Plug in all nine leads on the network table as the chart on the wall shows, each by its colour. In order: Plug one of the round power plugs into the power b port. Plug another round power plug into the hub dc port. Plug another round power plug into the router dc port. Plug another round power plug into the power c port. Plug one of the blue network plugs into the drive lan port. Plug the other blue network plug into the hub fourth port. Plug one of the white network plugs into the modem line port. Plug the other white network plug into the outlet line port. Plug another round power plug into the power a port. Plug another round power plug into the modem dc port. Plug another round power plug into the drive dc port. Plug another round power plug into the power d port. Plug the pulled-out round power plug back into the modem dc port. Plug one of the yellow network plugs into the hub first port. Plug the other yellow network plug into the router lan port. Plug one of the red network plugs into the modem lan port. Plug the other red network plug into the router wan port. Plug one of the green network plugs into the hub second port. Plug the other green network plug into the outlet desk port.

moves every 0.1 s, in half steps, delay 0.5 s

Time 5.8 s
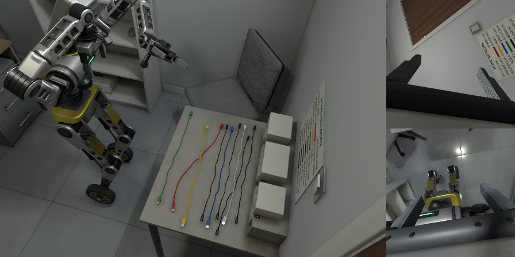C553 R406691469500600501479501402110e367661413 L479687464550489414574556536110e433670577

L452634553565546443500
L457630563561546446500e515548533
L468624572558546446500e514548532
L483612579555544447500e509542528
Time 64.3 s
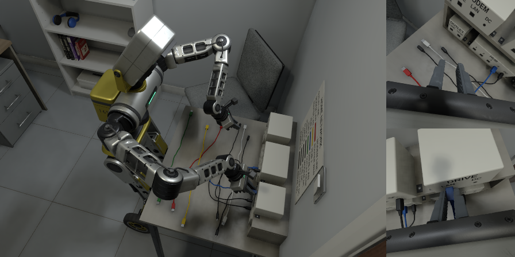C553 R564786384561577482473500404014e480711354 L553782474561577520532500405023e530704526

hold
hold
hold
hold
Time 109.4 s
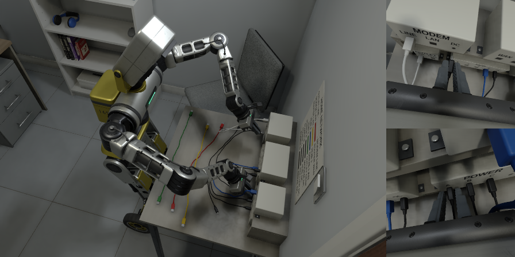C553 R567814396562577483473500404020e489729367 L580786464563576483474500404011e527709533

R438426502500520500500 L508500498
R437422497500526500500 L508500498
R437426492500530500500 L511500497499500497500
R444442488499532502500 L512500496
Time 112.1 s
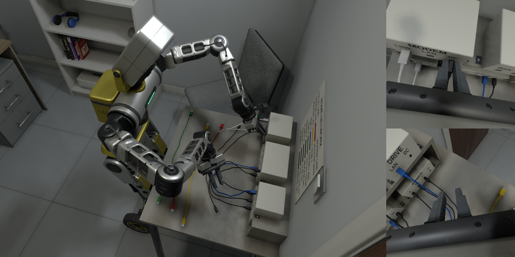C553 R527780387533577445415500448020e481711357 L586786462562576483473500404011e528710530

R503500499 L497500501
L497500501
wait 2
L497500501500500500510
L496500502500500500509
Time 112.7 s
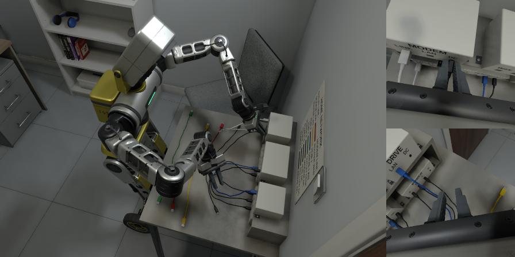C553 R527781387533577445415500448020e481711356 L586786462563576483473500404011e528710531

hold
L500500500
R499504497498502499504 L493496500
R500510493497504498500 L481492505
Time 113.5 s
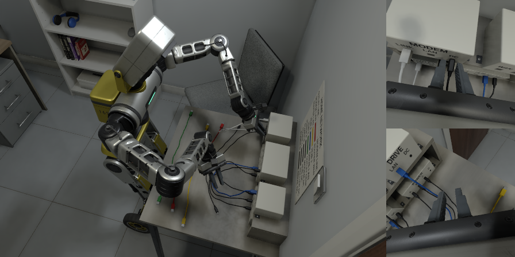C553 R527781387533577445414500448024e482711357 L585786462563576483473500404020e528710531

R498566487495512497500 L437480542500466500504
R500568493497508498500 L460492539501462498500
R500566496498504499500 L482502534503462499500
R499560497 L495508527503462499500
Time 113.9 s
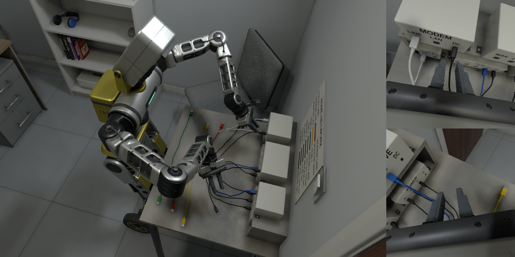C553 R527788383529573439410499457024e484716359 L574781467564576487479500402020e525707537

R498548499500502500500 L502510524501462498500
R500534500 L503512525501464498500
R500520500 L503510525501464498500
L502510524501464498500
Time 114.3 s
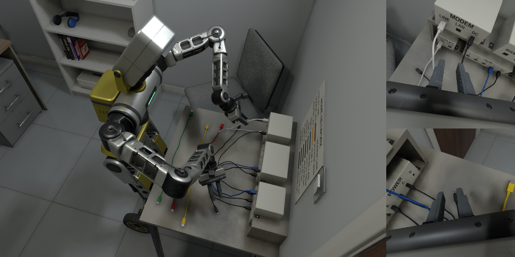C553 R526803381526571434407499463024e487725362 L564778475566575505506501400024e525705537

L502510524501464498500
L501512526501464498500
L502512524501464498500
L502510524501464498500
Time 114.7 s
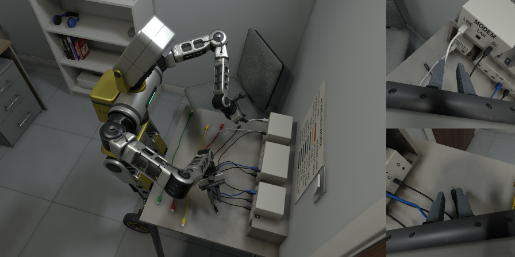C553 R526811381525571434407499464024e487730364 L565781481563574523534501406024e527707532

L500510523501464498500
L500510523501464498500
L500512523501464498500
L500514523501464498500
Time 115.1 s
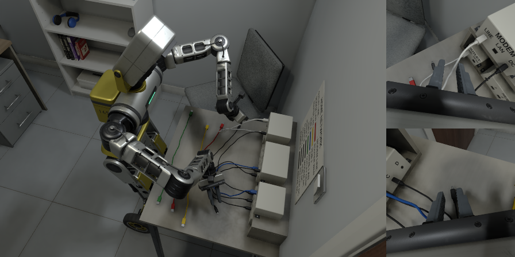C553 R526811381525571434407499464024e487730364 L565783486555573540558501419024e528710528

L498524522501464498500
L498536520501466498500
L499548518503468499500
L498558515503470499500
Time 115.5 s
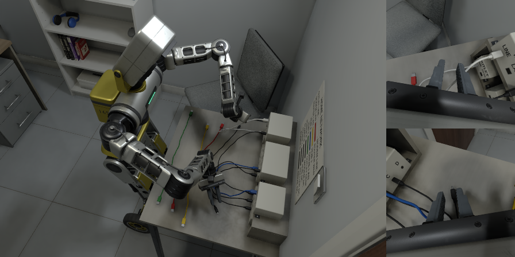C553 R526811381525571434407499464024e487730364 L565785491542572555578501438024e529714525

L498566511501474498500
L498570511501478498500
L499560509500484500500
L500544504500490500500
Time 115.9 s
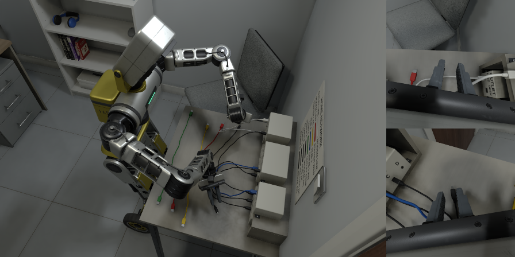C553 R526811381525571434407499464024e487730364 L565793496527571565592501461024e530720521

L499524502500494500500
L500510500
hold
L500500500
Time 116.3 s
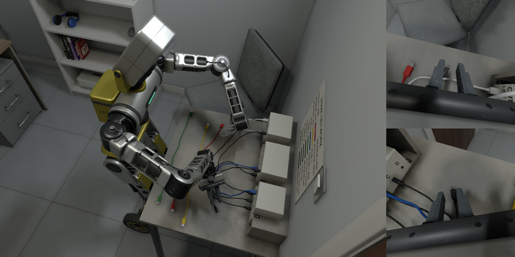C553 R526811381525571434407499464024e487730364 L564807498516570569597501477024e530731516

hold
hold
hold
R497498501
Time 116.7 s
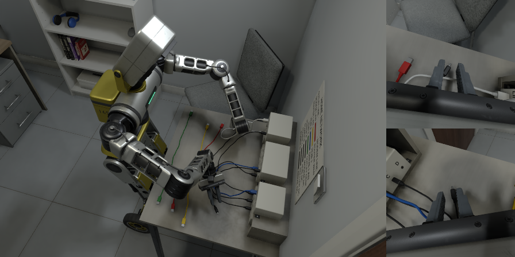C553 R526811381525571434407499464024e487730364 L564811498514570570598501480024e530733514

hold
R499498502
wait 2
R502510497501502498500 L500504500500504500500
R502520492 L500508500500508500500
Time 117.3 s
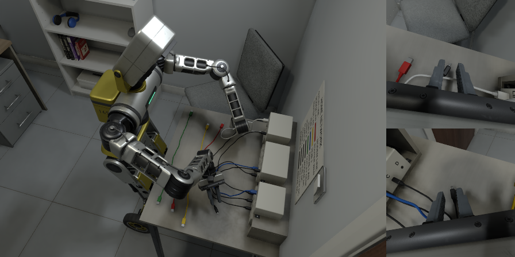C553 R526811381525571434407499464024e487730364 L564810499514570570598500480024e530733515

R502530489498502499500 L499512502500516500500
R503536488498504499500 L497516501498522499500
R502532492 L497518501498526499500
R502526497 L498520499500528500500
R501520498 L498520499500528500500
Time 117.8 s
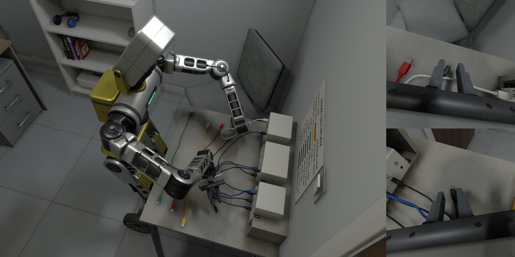C553 R526813381525571434406500465024e487731364 L564811499516570569597500477024e530733515

R501516498 L498518499500524500500
R500510500 L498518499500518500500
L498520499500512500500
L499520502
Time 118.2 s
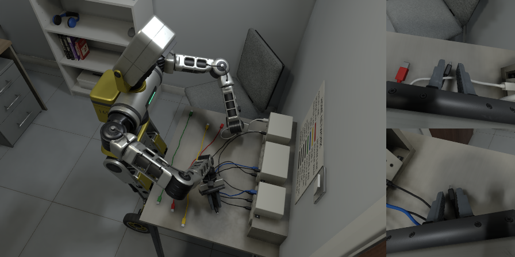C553 R527819379524570433406500466024e487735366 L564815499529571564591500459024e529733518

L500518500
L500512500
hold
hold
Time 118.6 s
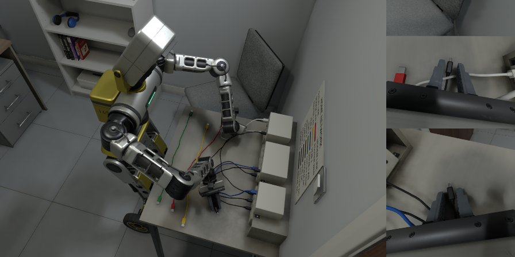C553 R527822379524570433406500466024e487737366 L563819498538571560584500446024e529734519

R500502500500502500476 L499504502499502502476
hold
hold
hold
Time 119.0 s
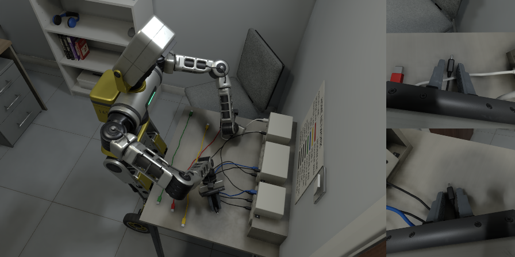C553 R527822379524570433406501466024e487737366 L563821498539570560584499446024e529735518

hold
hold
R495490504502496501500 L495492501500502500500
R489474507502494501500 L486478501500506500500e499494525
R478456513500492500500 L474456501500510500500
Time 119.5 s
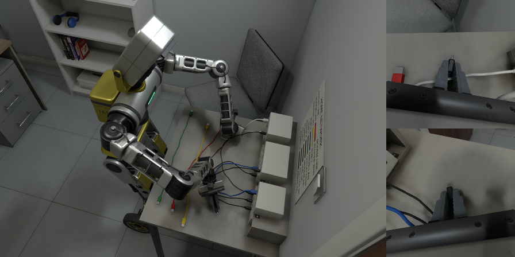C553 R526822379523570433406500467011e487737367 L563821498539571559584500445011e529735519

R465446519498490499500 L460444501500514500500
R448440525498490499500 L443440505501518498500
R432442527500492500500 L426446511501524498500
R420448531500496500500 L406456516502534501500
R414454534498496499500 L389466517502554501500
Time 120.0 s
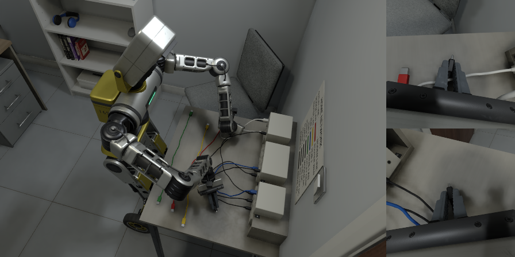C553 R524816380526571434407500463011e487733364 L560816498541571557581500442011e529733523

R426456542498490499500 L405460510499540497500
R448460543500482500500e525472532 L420464494502532501500e503480490
R485468540499474502500e529458536 L447462464502532501500e511474462
R522476534499468502500 L476464434500534500500
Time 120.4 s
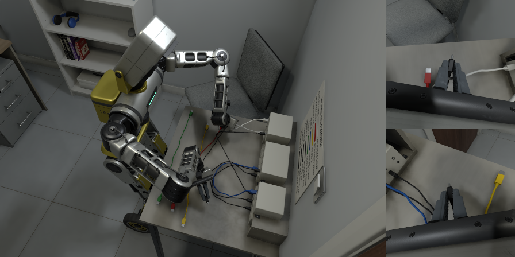C553 R510804386530571436410501457011e485728360 L546805500547571553574501433011e528726531

R544484531500466500500 L502470412500532500500
R551486531500464500500 L518474404500530500500
R551486531500464500500 L522478413500526500500
R550486530500464500500 L520480428500522500500
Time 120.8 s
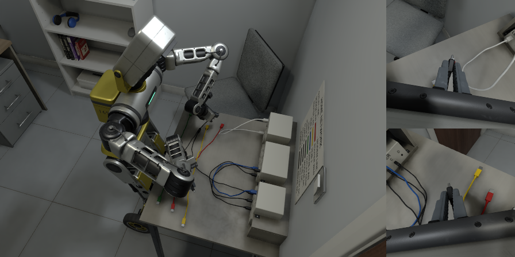C553 R499795395539570441416501445011e489722365 L528796498561571537552499415011e529721530

R550486530500464500500e492480493 L516486447500516500500
R548486529498466499500e493482489 L510492464500510500500
R541486525501470498500 L504496481500506500500
R533490522500476500500
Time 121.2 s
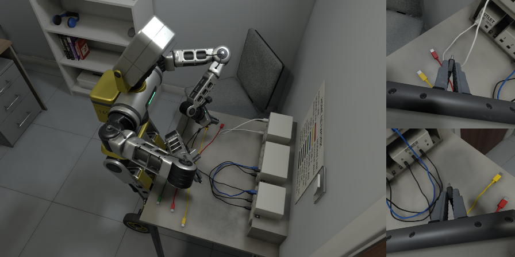C553 R509792402553570453434500425011e490715367 L531790479567570522532500405011e530716518

R526494515500482500500
R517494510500488500500 L501500503
R507496504500494500500
hold
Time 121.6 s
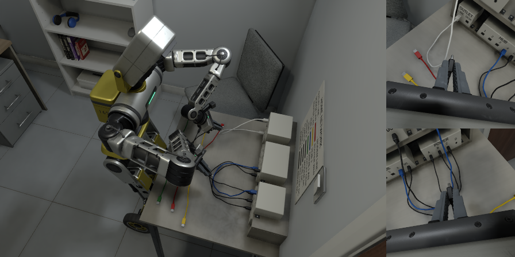C553 R519789408564570468455500411011e489710366 L533788470569570517523500403011e530714513

hold
B500500499
B499500491
B497500475
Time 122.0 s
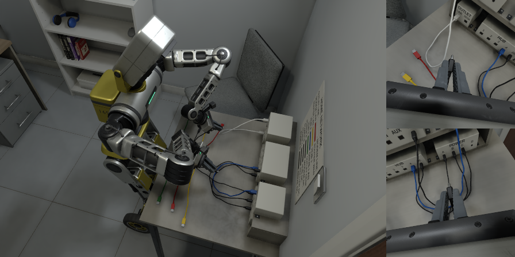C553 R523787411567570474464500407011e488708366 L533788471569570516523500403011e530714514

L499500497 B495500458
B494500445
R498500499 B493501437
B493501435
B493500440
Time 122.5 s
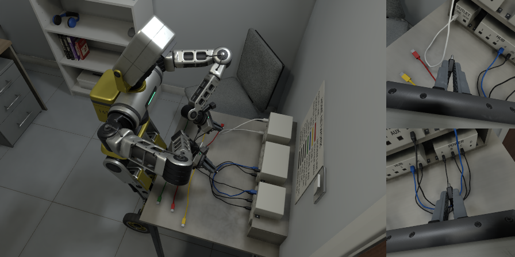C553 R521788408566570472460500408011e484708364 L533788467570571514520500402011e532714511

B494500449
B496500462
B498500479
L502500501
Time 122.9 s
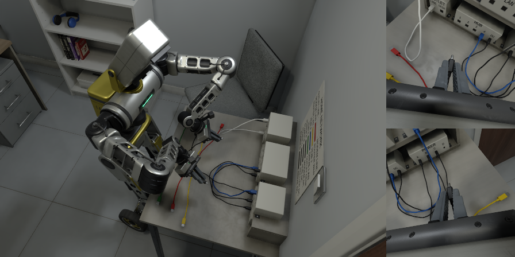C553 R506787393559570460444500417011e462708357 L529788449571570501502500400011e536714492

R502500501
hold
hold
hold
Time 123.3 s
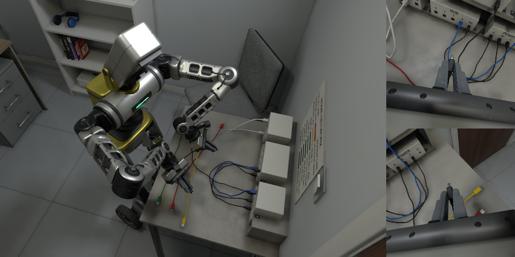C553 R495787385554570453435500424011e447708354 L525788438571570493490500401011e537714479

R509502493500496500500 L507496488500504500500
R521504485500490500500 L515492474500508500500
R534506474500482500500 L524486456500512500500
R547510468500476500500 L532482442500516500500
R559512461500470500500e456514469 L542482427499518502500
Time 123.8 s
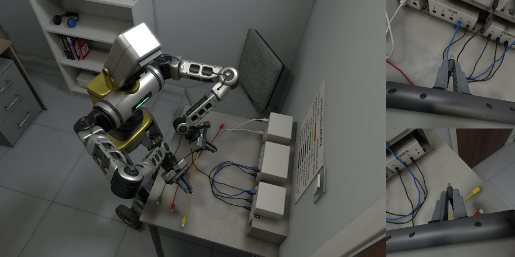C553 R496787385554570453435500424011e448708354 L525788438571570493490500401011e537714480

R566514456500466500500e446540463 L549484419499516502500
R572522457502466501500e456552471 L551486416500510500500
R582530465500468500500e482556484 L551492419500506500500
R587540480501478498500e519550504 L549498434
